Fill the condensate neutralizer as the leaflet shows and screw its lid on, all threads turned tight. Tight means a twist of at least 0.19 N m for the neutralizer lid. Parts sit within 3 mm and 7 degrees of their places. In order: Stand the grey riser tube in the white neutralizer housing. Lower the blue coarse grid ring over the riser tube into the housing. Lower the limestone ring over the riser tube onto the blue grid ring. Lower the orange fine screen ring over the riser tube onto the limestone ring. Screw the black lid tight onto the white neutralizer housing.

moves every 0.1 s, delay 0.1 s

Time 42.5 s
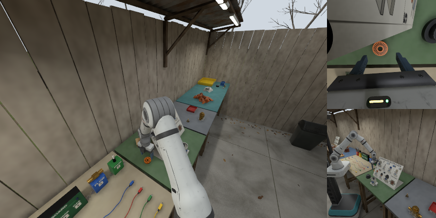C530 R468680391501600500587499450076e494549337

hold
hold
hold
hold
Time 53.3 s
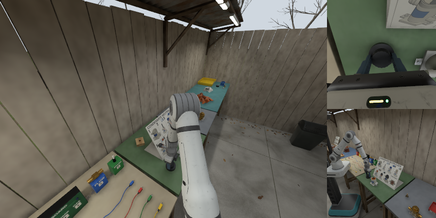C529 R511690381500600500546500589050e516546341

hold
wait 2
R500493500500497500500
R501486501500494500500
R503476503500489500500
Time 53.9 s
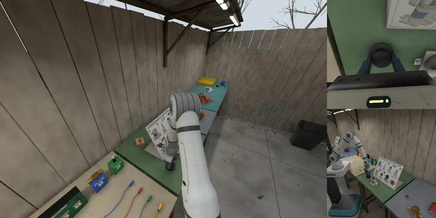C530 R511688381500600500544500590049e517546340

R506470506500485500500
R511463512500482500500
R515459517500481500500
R519458522500481500500
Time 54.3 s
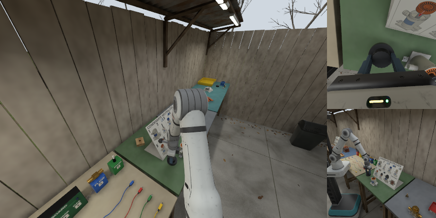C529 R515675384500600500524500597049e519539334

R521460525500481500500
R524464528500481499500
R525468530500481499500
R527476531500481500500
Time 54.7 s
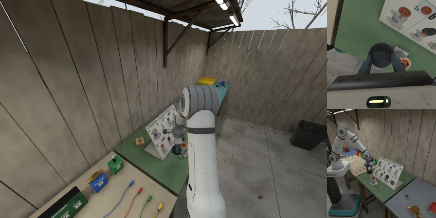C529 R524659394500600500497500600049e524535328

R528484532500481500500
R527495531500481500500
R524504528500481499500
R519513522500481499500
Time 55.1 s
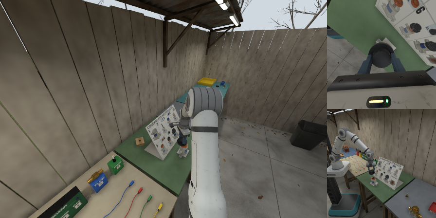C529 R535654407499600500470500595049e529538332

R513516516500481500500
R507515509501484500500
R503512503501488500500
R501507500500493500500
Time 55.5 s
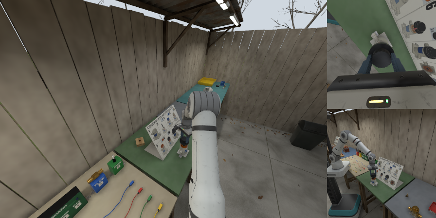C530 R539660412500600500448500585049e532544338

R500502500500497500500
hold
hold
hold
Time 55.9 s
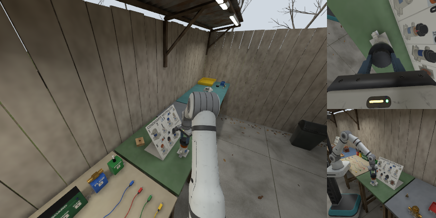C529 R540661413500600500444500583049e532544339

R500500500
R500501500
R500504500
R500508500
R501513499
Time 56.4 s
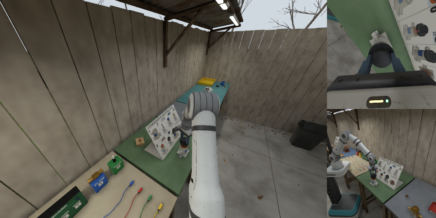C529 R540662413500600500444500583049e532545340

R501515499
R500514500
R500511500
R500508500
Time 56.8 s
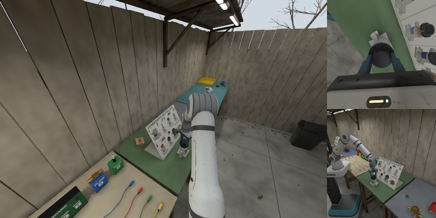C530 R540667412500600500444500583049e533547342

R500505500
R500502500
R500502500500504500500
R500502500500522500500
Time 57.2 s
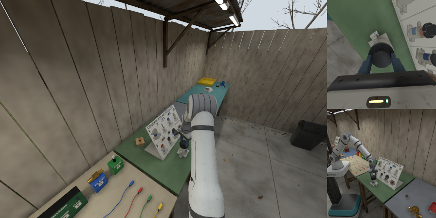C529 R540669413500600500444500583049e533548344

R500502501500542500500
R500502501500554500500
R500502501500557500500
R500502500500558500500
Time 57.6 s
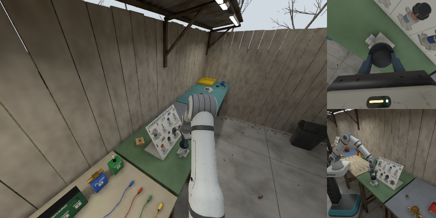C529 R540670413500600500489500599049e533548344

R500502500500558500500
R500502500500557500500
R500502500500557500500
R500502500500558500500
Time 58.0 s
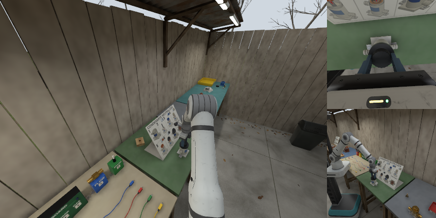C529 R540670413500600500563500578049e533548344

R500502500500558500500
R500502500501557500500
R499502500501557500500
R499502500500558500500
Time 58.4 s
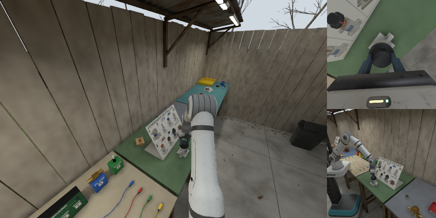C529 R540670413500600500600500510049e533549344

R499502500500558500500
R499502500500558500500
R499502500500557500500
R499502500500557500500
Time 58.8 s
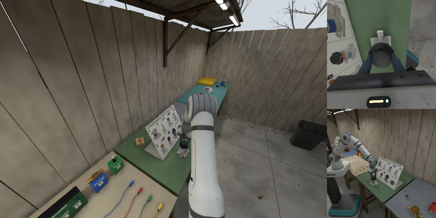C529 R540670413500600500577500436049e533549344

R499502500500557500500
R499502500500558500500
R499502500501558500500
R499502500501558500500
